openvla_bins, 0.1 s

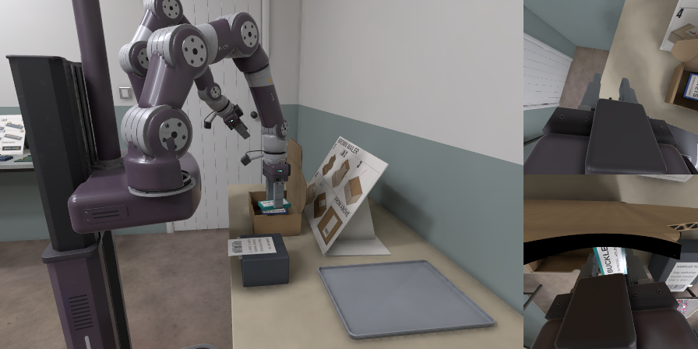R 40 80 917, 0 96 28, 32 26 -91, 51. L -68 -170 1180, 51 52 68, 25 67 -70, 36. Base. Camera 459, 0 -96 -29

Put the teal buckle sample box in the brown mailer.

127 124 140 128 141 132 114 128 128 128 128 128 128 98 128 128 128
